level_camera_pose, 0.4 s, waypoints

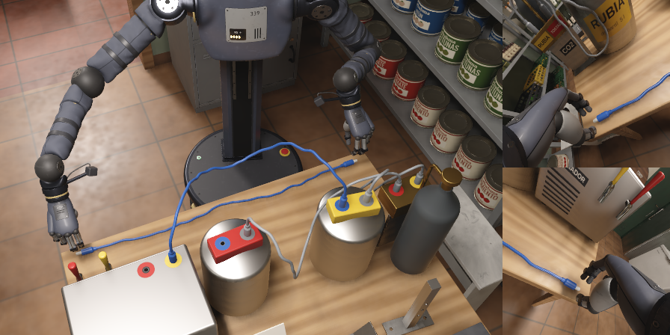R -473 1318 744, -2 100 -2, 30 -1 -95, 28, tips 15 25 124, 24 68 125, 6 68 125, -10 40 66, -21 39 59. L 334 1313 1078, 4 100 0, -45 2 89, 28, tips 15 -25 125, 24 -68 125, 6 -69 126, -10 -41 66, -21 -39 60. Base. Camera 2165, 1 80 60, 100 -1 0
R382829436498600498530499405028t500500500i500500500m500500500r500500500l500500500 L583828520504600500455502589028t500500500i500500500m500500500r500500500l500500500 B500500500

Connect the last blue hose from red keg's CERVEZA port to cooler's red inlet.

R382831436497600499534500406028t500499500i501500500l500500499 L584830520505600503459499591028t500501500
